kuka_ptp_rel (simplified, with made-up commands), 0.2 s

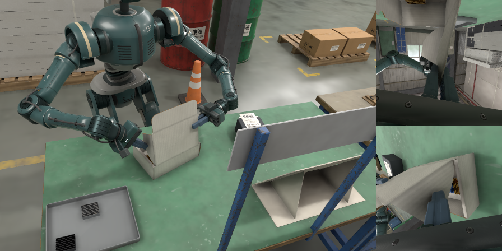R joints 47 53 -43 95 102 -74 31, 488 -193 934, 9 70 -71, -2 -71 -70, 0. L joints 53 34 -60 80 136 -53 87, 520 18 960, 1 -98 -17, 98 -2 20, 7. Torso joints 378. Base. Camera 1131 -572 1679, -56 51 -65, 62 78 9

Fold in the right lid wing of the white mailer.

R: PTP_REL {A1 -1.30, A2 0.44, A3 -1.84, A4 3.23, A5 -1.14, A6 3.24, A7 1.84}
R: GRIP(0.3)
L: PTP_REL {A1 -3.70, A2 1.79, A3 1.88, A4 5.07, A5 -2.37, A6 3.64, A7 -7.34}
L: GRIP(0.4)
